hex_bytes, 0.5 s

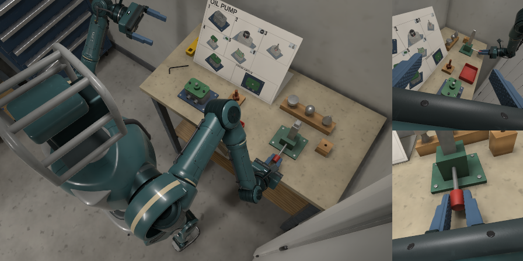R 202 1060 363, 55 46 70, 79 0 -61, 20. L -215 770 764, 90 27 -35, -35 -4 -94, 110. Base. Camera 1100, -9 90 42, 100 9 0

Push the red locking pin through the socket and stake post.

8D18039977EE81E814FF3800800800800800800000800800800
